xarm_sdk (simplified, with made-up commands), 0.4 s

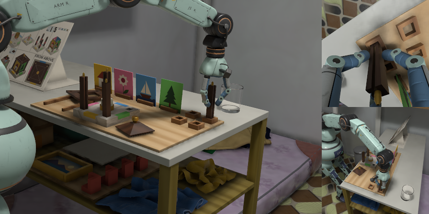R 617 -264 861, 0 0 -100, -49 87 0, 26, tips 0 -20 147, 19 11 147, -19 11 146. Base. Camera -636 -1018 1298, 76 58 -30, 62 -78 4
arm.set_servo_cartesian([616.8, -263.7, 860.7, -179.9, -0.1, -150.5])
arm.set_gripper_position(158)
arm.move_thumb(0.0, -19.8, 146.8)
arm.move_index(18.7, 10.6, 146.7)
arm.move_middle(-19.1, 11.5, 146.3)
base.move(0.0, 0.0, 0.0)

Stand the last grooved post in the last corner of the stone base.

arm.set_servo_cartesian([616.5, -263.6, 858.5, -179.8, -0.1, -150.5])
arm.set_gripper_position(34)
arm.move_thumb(0.0, -15.7, 146.1)
arm.move_index(15.7, 8.5, 145.9)
arm.move_middle(-17.5, 9.6, 146.5)
